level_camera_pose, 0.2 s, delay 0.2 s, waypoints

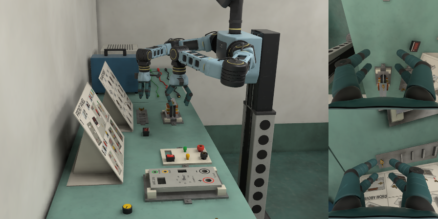R -103 538 1895, 1 100 0, -12 0 -99, 25, tips 19 -20 131, 19 20 131, -19 20 131, -19 -20 131. L 68 474 1556, 0 100 0, -100 0 -9, 55, tips 19 36 131, 19 -35 131, -19 -35 131, -19 36 131. Base. Camera 635, 0 31 95, 100 -1 0
R474635724501600500488500401025t500500500i500500500m500500500r500500500 L517618639500600500400500491055t500500500i500500500m500500500r500500500 B500500500

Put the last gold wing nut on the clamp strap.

R471646727499600500509501400026 L517619639499600500400499491056r500501500
